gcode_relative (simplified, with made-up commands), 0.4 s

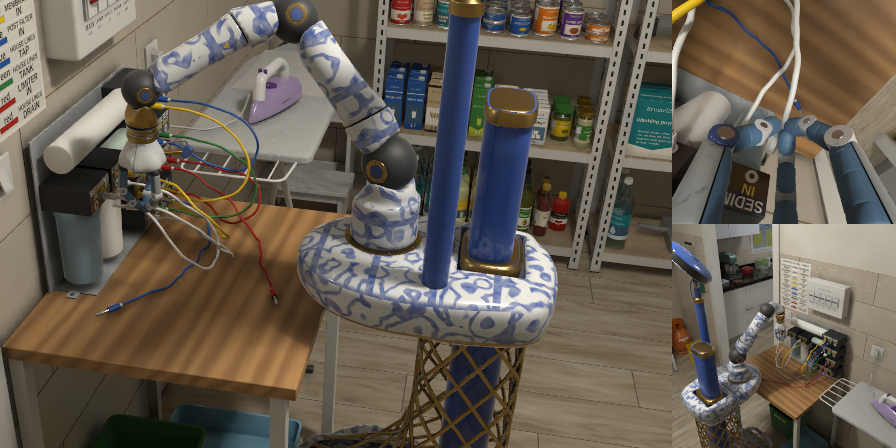R 547 91 227, 5 -1 -100, 2 100 -1, 1, tips 0 -12 146, 8 4 145, -2 4 142. Base. Camera -91 1597 1075, 14 -87 -48, -98 -18 4

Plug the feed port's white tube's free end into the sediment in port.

G91 G1 X10.4 Y-1.7 Z-3.0 A-0.2 B-0.2 C-0.4 S0.0
M100 (thumb) 0.0 -5.5 3.1
M100 (index) 6.5 3.0 5.0
M100 (middle) -6.1 3.5 4.1
